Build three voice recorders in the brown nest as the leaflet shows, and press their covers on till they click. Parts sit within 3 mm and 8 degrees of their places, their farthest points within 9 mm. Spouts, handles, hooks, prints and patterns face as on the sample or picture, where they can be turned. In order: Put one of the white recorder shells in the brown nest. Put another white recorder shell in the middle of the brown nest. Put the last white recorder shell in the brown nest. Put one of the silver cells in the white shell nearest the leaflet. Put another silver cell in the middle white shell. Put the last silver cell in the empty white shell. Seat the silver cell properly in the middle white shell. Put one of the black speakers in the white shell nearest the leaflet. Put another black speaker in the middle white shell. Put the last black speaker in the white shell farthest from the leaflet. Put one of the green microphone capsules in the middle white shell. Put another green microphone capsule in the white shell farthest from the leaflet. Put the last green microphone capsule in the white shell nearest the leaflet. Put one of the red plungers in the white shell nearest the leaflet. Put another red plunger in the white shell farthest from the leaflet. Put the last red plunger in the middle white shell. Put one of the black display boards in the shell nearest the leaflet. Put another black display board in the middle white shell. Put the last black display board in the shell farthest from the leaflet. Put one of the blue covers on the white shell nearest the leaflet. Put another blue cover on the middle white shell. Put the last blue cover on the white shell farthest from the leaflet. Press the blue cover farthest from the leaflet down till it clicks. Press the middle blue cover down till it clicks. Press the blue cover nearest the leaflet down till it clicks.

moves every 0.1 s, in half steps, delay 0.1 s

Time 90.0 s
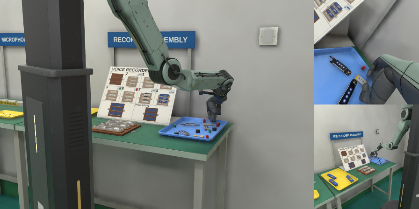C511 R567596625500600505499495600011t522535629i523578631m508552589r487548580e506527539

hold
R496506502502504500500t500498500i500501500
R494514506502506500500
R492526506500506500500
R494530504500506500500
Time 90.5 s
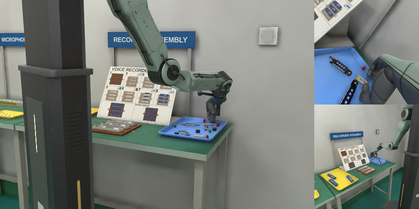C511 R566597626500600506502494600013t522534629i523579631m508552589r487548580e505527539

R498524502
R500512500
R500504500
hold
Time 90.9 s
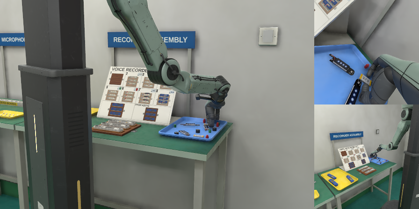C511 R565602626500600506505494600013t522533628i523579631m508552589r487548580e504527539

hold
Rt500501501i500498500
Rt500504501i500495500
hold
Rt500504500i501495500
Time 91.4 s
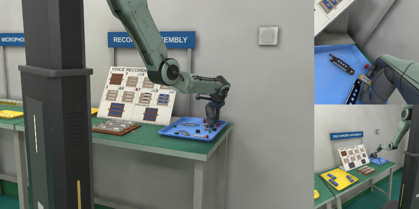C511 R565602626500600506505494600011t522534628i523577631m508552589r487548580e504527539

Ri501495500
Rt500502500i501495500
Rt500498500i500499499r500500499
Rt500501499i500498498m500500497r500500497
